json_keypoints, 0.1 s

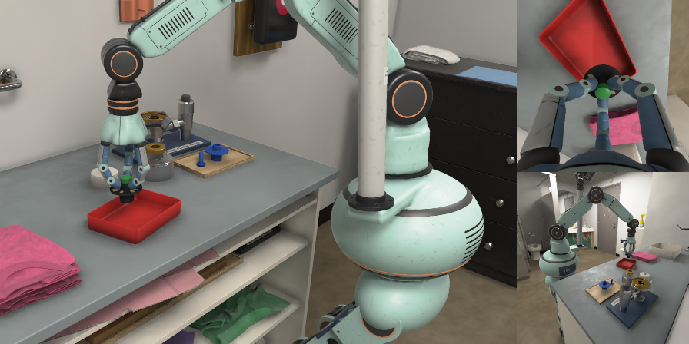R 332 456 110, -1 0 -100, -63 77 0, 18, tips 0 -17 146, 15 8 146, -14 8 146. Base. Camera -522 1158 607, 55 -74 -39, -79 -61 7
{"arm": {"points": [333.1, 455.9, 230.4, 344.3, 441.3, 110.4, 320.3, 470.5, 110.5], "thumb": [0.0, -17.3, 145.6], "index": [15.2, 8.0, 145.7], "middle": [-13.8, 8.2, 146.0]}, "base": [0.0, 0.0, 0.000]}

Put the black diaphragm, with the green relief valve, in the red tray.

{"arm": {"points": [333.7, 459.0, 223.4, 340.1, 450.3, 103.4, 325.8, 467.7, 103.5], "thumb": [0.0, -8.3, 141.5], "index": [2.1, 0.4, 138.0], "middle": [-2.9, 3.2, 140.0]}, "base": [-0.1, 0.0, 0.000]}
